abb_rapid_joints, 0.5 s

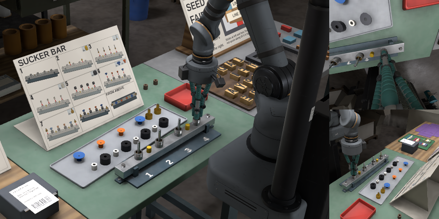R joints 52 -45 27 130 -7 27 -47, 439 -159 85, 0 0 -100, 54 -84 0, 6. Torso joints 823. Camera -469 1064 1046, 55 -64 -53, -74 -67 5
MoveAbsJ [52.1,-45.0,26.9,129.6,-7.2,27.4,-46.8], vmax, fine, tool0;
g_MoveTo 6.0;
Set_torso [822.9];

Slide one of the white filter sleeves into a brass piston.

MoveAbsJ [52.1,-45.1,26.9,129.7,-7.1,27.3,-46.8], vmax, fine, tool0;
g_MoveTo 18.2;
